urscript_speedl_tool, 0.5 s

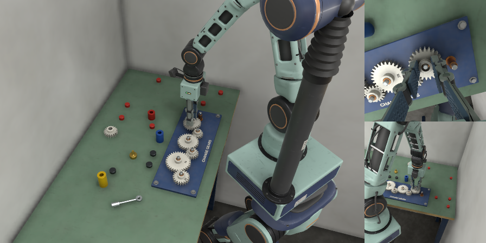R 49 933 974, 0 100 0, 34 0 94, 24. Camera 992, 1 70 71, 100 -2 0

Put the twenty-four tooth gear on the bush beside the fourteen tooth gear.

speedl(in_tool([0.001, 0.000, 0.023, 0.00, 0.00, 0.00]), a=5)
rq_move(255)
